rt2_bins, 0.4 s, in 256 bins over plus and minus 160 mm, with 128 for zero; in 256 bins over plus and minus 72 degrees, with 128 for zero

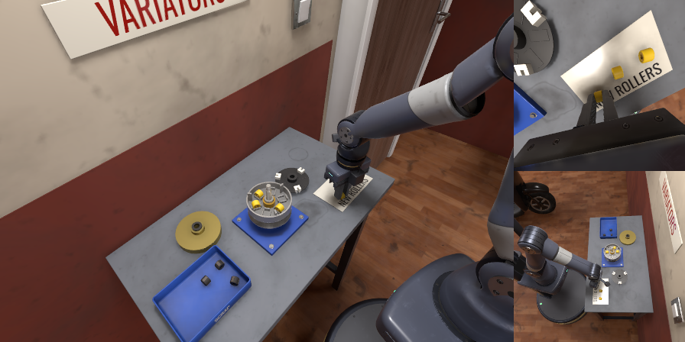R 433 29 26, 0 0 -100, -4 -100 0, 14. Camera 108 459 631, 63 -32 -71, -51 -86 -6

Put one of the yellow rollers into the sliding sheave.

0 128 128 138 128 128 129 254
